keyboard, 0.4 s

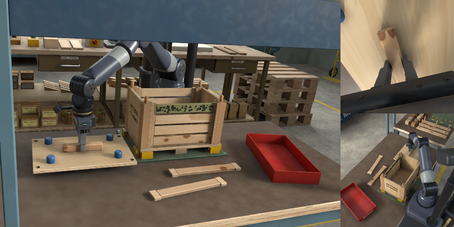R -259 581 1176, 1 100 1, -35 0 94, 26. Base. Camera 635, 3 34 94, 99 -10 0

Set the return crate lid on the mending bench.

> a1 f27 x12
